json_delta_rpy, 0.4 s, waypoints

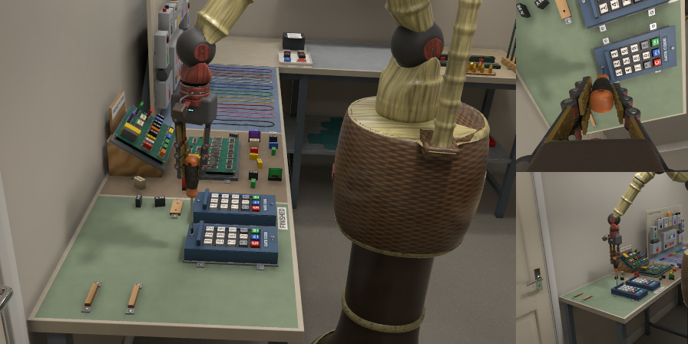R 538 306 221, 3 1 -100, -99 13 -3, 31. Base. Camera 284 1449 797, 8 -89 -44, -99 -11 5

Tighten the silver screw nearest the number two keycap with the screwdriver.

{"arm": {"position": {"x": 0.7, "y": 0.1, "z": 0.7}, "rotation": {"roll": 0.0, "pitch": 0.1, "yaw": 53.0}, "grip": 0.17}, "base": {"forward": 0.0, "left": -0.1, "turn_left": 0.0}}
